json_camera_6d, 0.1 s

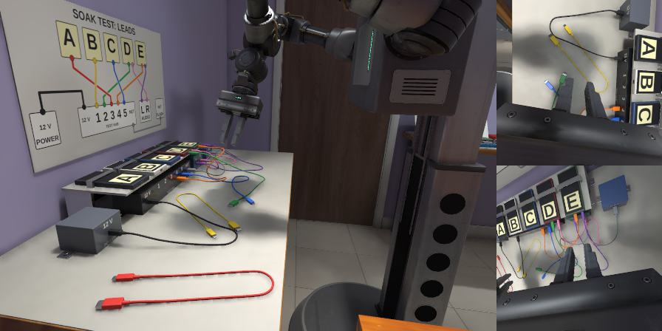R -54 -256 1034, -46 88 10, 15 -4 99, 17. L -49 -66 726, -28 95 -12, -93 -24 28, 21. Base. Camera 321, 2 -96 -29
{"right": {"position": [-0.054, -0.256, 1.034], "rotation": [-0.874, -0.473, 0.116, 0.151, -0.037, 0.988], "gripper": 0.017}, "left": {"position": [-0.049, -0.066, 0.726], "rotation": [-0.240, -0.190, -0.952, -0.929, -0.241, 0.282], "gripper": 0.021}, "base": [0.000, 0.000, 0.000]}

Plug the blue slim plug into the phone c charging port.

{"right": {"position": [-0.024, -0.289, 1.067], "rotation": [-0.880, -0.454, 0.140, 0.151, 0.011, 0.988], "gripper": 0.017}, "left": {"position": [-0.041, -0.048, 0.742], "rotation": [-0.021, -0.189, -0.982, -0.989, -0.142, 0.048], "gripper": 0.021}, "base": [0.000, 0.000, 0.000]}
